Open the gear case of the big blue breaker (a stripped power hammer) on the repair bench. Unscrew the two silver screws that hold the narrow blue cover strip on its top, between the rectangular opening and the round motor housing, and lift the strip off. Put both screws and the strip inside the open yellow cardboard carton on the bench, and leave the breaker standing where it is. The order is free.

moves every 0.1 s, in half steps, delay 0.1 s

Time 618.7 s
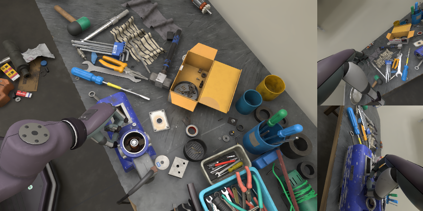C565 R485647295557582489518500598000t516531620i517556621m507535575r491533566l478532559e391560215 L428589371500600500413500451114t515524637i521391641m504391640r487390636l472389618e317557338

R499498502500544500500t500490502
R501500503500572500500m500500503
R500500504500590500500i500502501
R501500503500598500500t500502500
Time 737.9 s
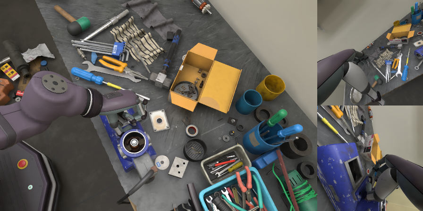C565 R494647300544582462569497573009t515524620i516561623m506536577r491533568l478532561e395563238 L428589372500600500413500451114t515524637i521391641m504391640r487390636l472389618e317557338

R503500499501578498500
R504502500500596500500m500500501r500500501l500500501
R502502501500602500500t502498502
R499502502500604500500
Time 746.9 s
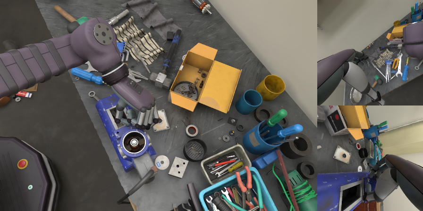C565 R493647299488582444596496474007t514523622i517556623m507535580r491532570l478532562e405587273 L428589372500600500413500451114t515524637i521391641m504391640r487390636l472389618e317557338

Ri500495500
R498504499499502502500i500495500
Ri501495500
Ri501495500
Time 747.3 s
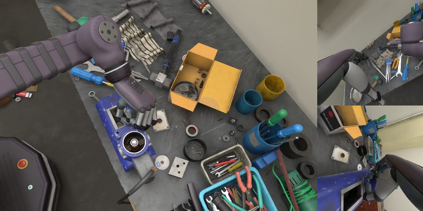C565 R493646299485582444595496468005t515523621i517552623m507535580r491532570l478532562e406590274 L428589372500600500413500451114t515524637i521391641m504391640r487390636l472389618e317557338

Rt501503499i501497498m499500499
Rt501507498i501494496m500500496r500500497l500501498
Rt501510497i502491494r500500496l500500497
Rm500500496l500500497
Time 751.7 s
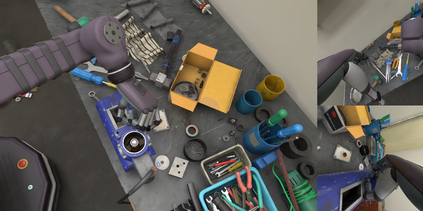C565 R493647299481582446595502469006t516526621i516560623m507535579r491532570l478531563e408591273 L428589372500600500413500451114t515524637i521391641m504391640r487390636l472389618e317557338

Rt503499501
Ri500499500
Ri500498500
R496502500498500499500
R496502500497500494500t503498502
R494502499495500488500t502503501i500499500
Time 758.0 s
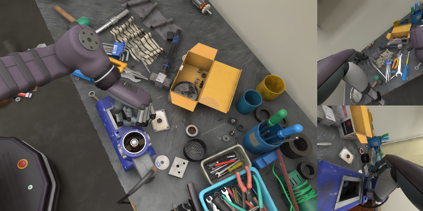C565 R494646299506581442600496504000t517531621i518550623m506535570r491534562l477534555e401576263 L428589372500600500413500451114t515524637i521391641m504391640r487390636l472389618e317557338

R491504499502428501500
R492504498502428501500m500502498r500501498
R492504498502428501500
R492504498499430502500
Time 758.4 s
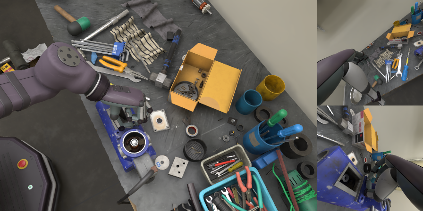C565 R495646299530581450589496546000t517531621i518550623m506537566r491535558l477535552e396566247 L428589372500600500413500451114t515524637i521391641m504391640r487390636l472389618e317557338

R492504498499434502500t500504498i501493496r500501500
R492504498499454502500t500501500i500498499r500500501
Rt500498500i500501500m500499501
Rt500496501i500503500r500499500
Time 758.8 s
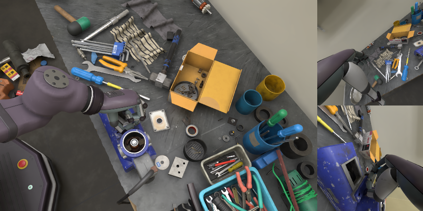C565 R495646299544581461569497572000t517531621i518551623m506538565r491536558l477535552e395563238 L428589371500600500413500451114t515524637i521391641m504391640r487390636l472389618e317557338

Rt499494501i500506500r500499500l500500501
R496504500500498500500t499494500i499508500m500499506r500498505l500498505
Rt500494501i499508501m500499507r500498507l501497507
Rt501495501i498507501m500499507r500499507l500497507
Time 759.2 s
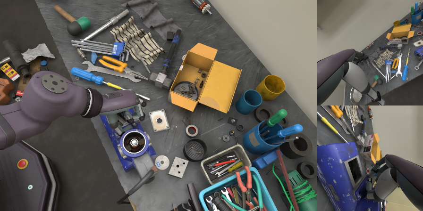C565 R494647300545581463568497574006t515525620i517557622m506536570r491534562l478534555e394563238 L428589372500600500413500451114t515524637i521391641m504391640r487390636l472389618e317557338

R501502498500508500500t501496501i498505501m500499507r500499506l500499505
R503500499501536498500t501500501i499498499m500499506r500499505l500500503
R504500500501566498500t501504500i501492498m500500501r500500501l500501500
R504500500501590498500t502508499i502489496m500500496r500500496l500500497
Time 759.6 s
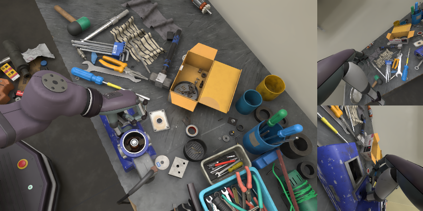C565 R494647299543581461571497571009t515524620i516562623m506535578r491532569l478532562e395563239 L428589372500600500413500451114t515524637i521391641m504391640r487390636l472389618e317557338

R503500502500602500500r500500496l500500497
R501500503500606500500t501498501i499504502m500500503r500499503l500499502
R499500502498606499500t501494502m500500506
R499500502498604499500t501494503m500501504l500500503
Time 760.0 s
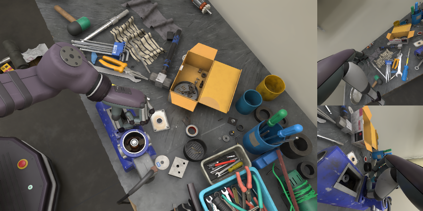C565 R495647298518582446596496527000t515529620i517554620m507534575r491532567l478532560e398570255 L428589372500600500413500451114t515524637i521391641m504391640r487390636l472389618e317557338

R497500501498598499500t501496502i500496501m500501502
R495502501500570500500t501498501
Rt501499500i501495500
Rt501501500i500498499
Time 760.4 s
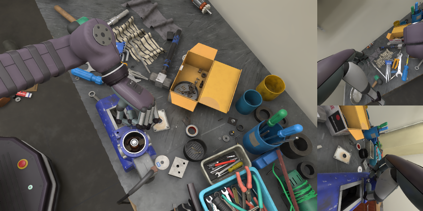C565 R493646299487582444596496472006t515525622i516556623m507535580r491532570l478532563e406589273 L428589372500600500413500451114t515524637i521391641m504391640r487390636l472389618e317557338

Rt501505499i501495497m500500498r500501497l500500498
Rt501505499i501494497m500500496r500500496l500500497
R498502499498498499500t502505499m500500496r500500496l500500497
R498500499498480499500t502505499i501495498m500500496r500501496l500501497
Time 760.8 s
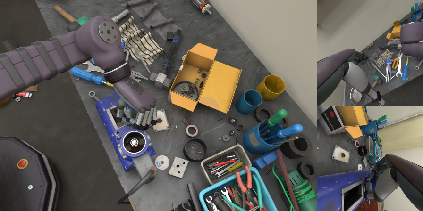C565 R493647299485582444595496469001t515528620i517553621m507535577r491532568l478532561e406589274 L428589372500600500413500451114t515524637i521391641m504391640r487390636l472389618e317557338

R496500500500460500500t501504499i501495498m500500496r500501496l500501497
R496500500499442502500t501505499i501494498m500500496r500501497l500501497
R494500499499434502500t501506499i501493497m500500496r500501497l500501497
R494500499500430500500t501506499i501492497m500501497r500501497l500501497e471426423
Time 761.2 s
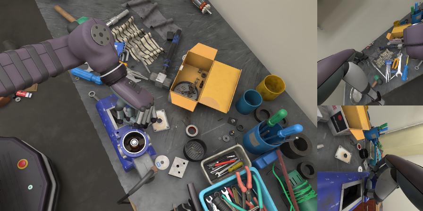C565 R493647299495581442599496485000t516531620i517551621m507535572r491533563l478533557e403583270 L428589372500600500413500451114t515524637i521391641m504391640r487390636l472389618e317557338

R494502499500430500500t501507498i501491496m500501497r500501497
R494502499502430501500t501508498i502491496m500501497r500501497l499501498
R494502499501430503500m500501498r500502498
R495502497501430503500
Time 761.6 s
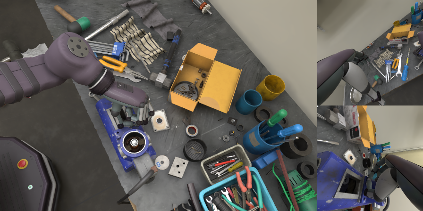C565 R494647299519581445596496528000t516531621i517551622m507536567r491535559l477534553e397569254 L428589372500600500413500451114t515524637i521391641m504391640r487390636l472389618e317557338

R493504496500430500500m500501499r500501499l500501499
R493504496500430500500
R493504496500434500500t501506498i501493496
R495504497501452503500t500502500i500497499
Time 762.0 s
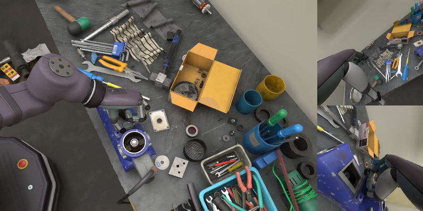C565 R495646299537581454581496558000t516532621i518551622m507537566r491536558l477535552e395565245 L428589372500600500413500451114t515524637i521391641m504391640r487390636l472389618e317557338

R495504497t500499500i500501500m500499501r500500501l500499501
Rt499496501i500503500
Rt499493502i500504500
Rt500492500i499507500m500499506r500498505l500498504
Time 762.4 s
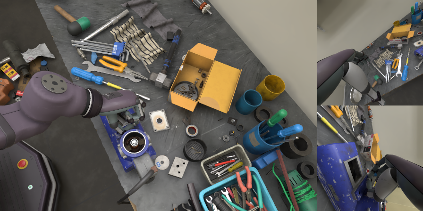C565 R494647299544581463568497574000t516531621i518553622m507537567r491536558l477535553e394563238 L428589372500600500413500451114t515524637i521391641m504391640r487390636l472389618e317557338

Rt501492501i499507501m500498508r500496508l500498506
Ri498507501m500499509r500497508l500499506
R501502498500506500500t502495502i498505502m500500507r500499506l501499505
R504500498501534498500t502499501i500499500r500500504l501499504
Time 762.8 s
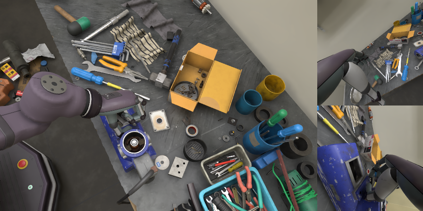C565 R494647300544582463567497574008t514524621i516560622m507535575r491533566l477533559e394563238 L428589372500600500413500451114t515524637i521391641m504391640r487390636l472389618e317557338

R505500499499564497500t501504500i501493498m499500500r501500500l501500500
R507500500499590497500t502507499i502489496m500500496r500500496l500500497
R506500501499602497500t502508498i502491496
R503500502499606497500t501498501i499504502m500500503r500500503l500500502
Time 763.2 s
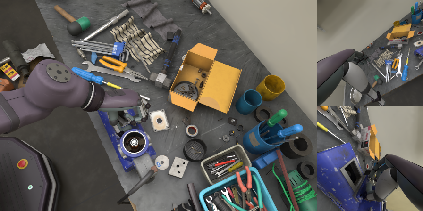C565 R495647299531582451587496549001t515528620i517554620m507535576r491533566l478532560e396567250 L428589372500600500413500451114t515524637i521391641m504391640r487390636l472389618e317557338

R499500502500600500500t501495502m500500503
R496500502500574500500t501494503m500500503l500500503
Rm500500502r500500501
Rt502496502
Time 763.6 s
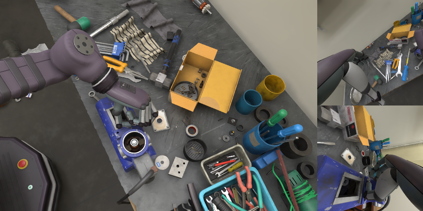C565 R494647299504582443600496501006t515526621i516559623m507535579r491533570l478532562e401578265 L428589372500600500413500451114t515524637i521391641m504391640r487390636l472389618e317557338

hold
Rt503496502
hold
R498502499498518499500t503496502
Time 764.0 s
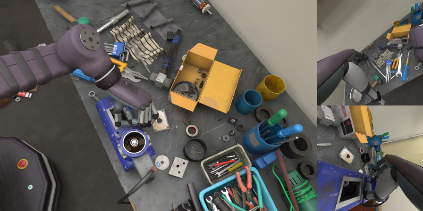C565 R494647299502582442600496497007t515526621i516560623m507534580r491532570l478532563e401578266 L428589372500600500413500451114t515524637i521391641m504391640r487390636l472389618e317557338

R500502500498548499500t503496502
R500504500500562500500t502502501i501495500
R497504501500550500500t501504500
Ri501495500
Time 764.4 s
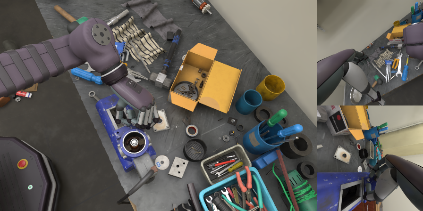C565 R493647299488582444596496473005t514526622i517556623m507534580r491532570l478532563e405588273 L428589372500600500413500451114t515524637i521391641m504391640r487390636l472389618e317557338

Rt502504500i500495500
Ri500495500
Rt501499500i500495500
Rt501497500i501494500
hold
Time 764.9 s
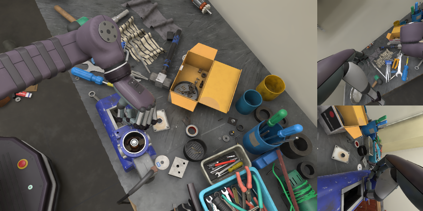C565 R493646299486582444595495469000t515529622i517553623m507534580r491532570l478532563e406590274 L428589372500600500413500451114t515524637i521391641m504391640r487390636l472389618e317557338

Rt501500500i500499499
Rt501504499i501496497m500501499r500500499l500500499
Rt501508498i501493496m500500496r500500496l500500497
Rt501509498i502491495
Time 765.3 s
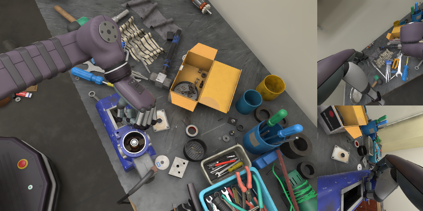C565 R493647299485581444595495469000t516530620i517551622m507535578r491532569l478532561e406590274 L428589372500600500413500451114t515524637i521391641m504391640r487390636l472389618e317557338

R497502501500492500500t501507498m500500496r500500496l500500497
R496502500500472500500t501507498i502491496m500500496r500501496l500501497
R495502501500452500500m500500496l500501497
R495504501502438501500t501507498i501491496m500500496r500501497l500501497
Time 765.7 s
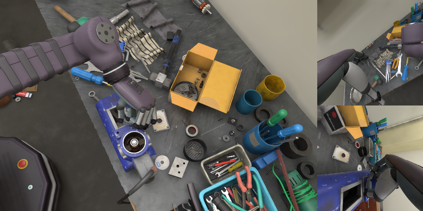C565 R493646298492581442598495480000t516531621i518550622m507535573r491533563l478533557e403585271 L428589372500600500413500451114t515524637i521391641m504391640r487390636l472389618e317557338

R493504500501432503500m500500496r500501497l500501497
R493504500499430502500
R494504499499430502500i502491495m500501497r500501497l499501497
R494504499500430500500e480444416
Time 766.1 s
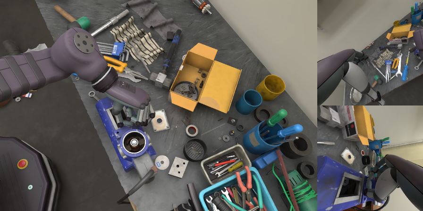C565 R494646299511581442599496512000t517531621i517550623m507535569r491534560l478534554e399575263 L428589372500600500413500451114t515524637i521391641m504391640r487390636l472389618e317557338

R494504499502430501500m500501498r499501498l499501498
R492504498502430501500m500502498r499502499l500502499
R492504498501430503500
R492504498499430502500
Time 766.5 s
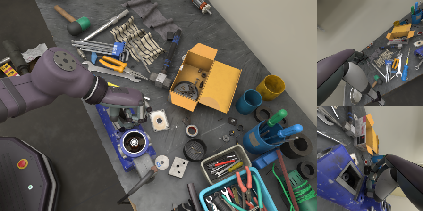C565 R495646299531581451587496549000t517531621i518550622m507537566r490536558l477536552e396567250 L428589372500600500413500451114t515524637i521391641m504391640r487390636l472389618e317557338

R492504498499440502500t501504499i501495498
R492504498500460500500t500501500i500499500m500499501r500499500l500499500
Rt500498500i500501500
Rt499495500i499503500
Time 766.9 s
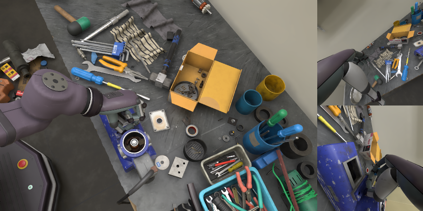C565 R495646299544581462569497573000t517532621i517552623m507537566r490536558l477536552e394563239 L428589371500600500413500451114t515524637i521391641m504391640r487390636l472389618e317557338

Rt499492501i499507499m500499503r500499502l500499502
Ri499508500m500499507r501498506l500498505
R500502500500500500500t500494501i499507500m500499507r501498506l501497507
Ri499505501m499500508r500499507l501498507
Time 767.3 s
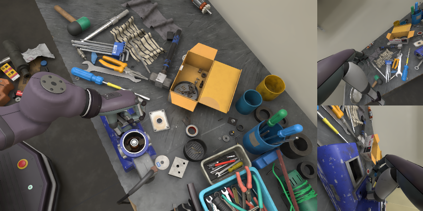C565 R494647300545581463567497574006t515526620i516559622m507536572r491534562l477533555e394563238 L428589372500600500413500451114t515524637i521391641m504391640r487390636l472389618e317557338

R504500498500516500500t502495502i500500501m499500506r500498506l500499505
R504500498500546500500i500498500m500500505r500499505l500500503
R505500499501576498500i500497500
R504502500501596498500t502496503l500500501
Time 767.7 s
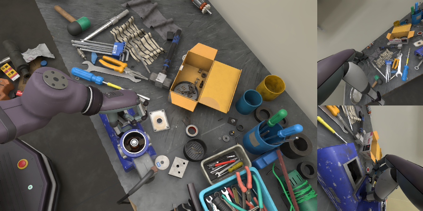C565 R494647299540582458575497566009t515523621i516560623m507535579r491532569l478532562e394563240 L428589371500600500413500451114t515524637i521391641m504391640r487390636l472389618e317557338

R503502499499604497500t503497502i500499500
R502502501498606499500
R499504502498606499500
R499504502500604500500
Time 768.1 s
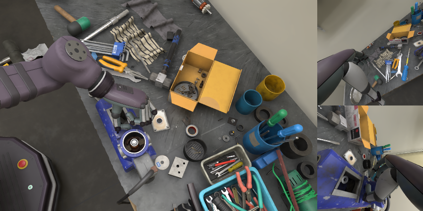C565 R494646298509582443599496509011t514521622i516559623m507535580r491532570l478532562e399575262 L428589371500600500413500451114t515524637i521391641m504391640r487390636l472389618e317557338

R496504502500592500500t503504500i501495500
R495504501500562500500t502505500
Rt502505500i501495500
Rt502499500i500495500
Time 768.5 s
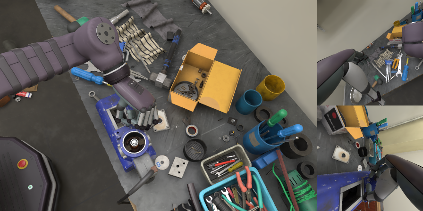C565 R493647299486582444595496470005t514525622i517556623m507535580r491532570l478532562e405589274 L428589372500600500413500451114t515524637i521391641m504391640r487390636l472389618e317557338

Ri500495500
Ri500495500
Ri501495500
Ri501494500
hold
R496506500t500502499i500497498
